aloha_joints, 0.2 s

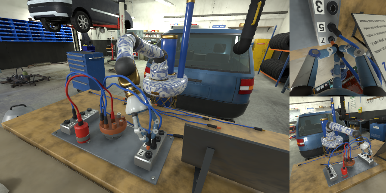R joints 18 69 55 63 -32 48 -42, 710 187 129, 21 47 -86, 40 76 51, 10, tips 0 -12 145, 13 5 146, -13 4 146. Torso joints 584. Base. Camera 1044 318 432, -84 -37 -39, -42 91 3
[0.318, 1.206, 0.965, 1.098, -0.551, 0.829, -0.740, 0.07, 0.000, -0.012, 0.145, 0.013, 0.005, 0.146, -0.013, 0.004, 0.146, 0.584, 0.000, 0.000, 0.000]

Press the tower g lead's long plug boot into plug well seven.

[0.289, 1.233, 0.959, 1.044, -0.548, 0.860, -0.745, 0.00, 0.000, -0.002, 0.140, -0.005, -0.003, 0.136, 0.004, -0.002, 0.136, 0.584, 0.000, 0.000, 0.000]
